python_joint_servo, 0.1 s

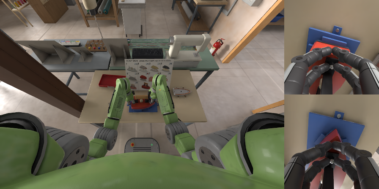R joints -13 -12 49 69 137 134 -50, 460 -79 89, -3 12 -99, -97 -26 0, 0, tips 18 -6 146, 18 7 146, -18 11 147, -18 -11 147. L joints -13 -19 52 74 139 130 -18, 449 90 89, 3 -11 -99, 97 26 0, 0, tips 18 7 145, 18 -7 145, -18 -11 147, -18 11 147. Torso joints 832. Base. Head 0 60. Camera 99 0 812, 50 0 -87, 0 -100 0
right.servo_j([-0.226, -0.215, 0.856, 1.205, 2.397, 2.342, -0.867])
right.gripper.move(0.000)
right.move_thumb(0.018, -0.006, 0.146)
right.move_index(0.018, 0.007, 0.146)
right.move_middle(-0.018, 0.011, 0.147)
right.move_ring(-0.018, -0.011, 0.147)
left.servo_j([-0.220, -0.336, 0.900, 1.295, 2.429, 2.261, -0.309])
left.gripper.move(0.000)
left.move_thumb(0.018, 0.007, 0.145)
left.move_index(0.018, -0.007, 0.145)
left.move_middle(-0.018, -0.011, 0.147)
left.move_ring(-0.018, 0.011, 0.147)
torso.move(0.832)
base.move(0.000, 0.000, 0.000)
head.move(0.001, 1.049)

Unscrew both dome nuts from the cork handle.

right.servo_j([-0.243, -0.165, 0.915, 1.051, 2.375, 2.350, -1.356])
right.move_thumb(0.018, -0.004, 0.145)
right.move_index(0.018, 0.004, 0.144)
right.move_middle(-0.018, 0.005, 0.145)
right.move_ring(-0.018, -0.005, 0.144)
left.servo_j([-0.261, -0.347, 0.821, 1.412, 2.398, 2.245, 0.227])
left.move_thumb(0.018, 0.004, 0.144)
left.move_index(0.018, -0.002, 0.143)
left.move_middle(-0.018, -0.002, 0.143)
left.move_ring(-0.018, 0.002, 0.143)
head.move(0.001, 1.047)
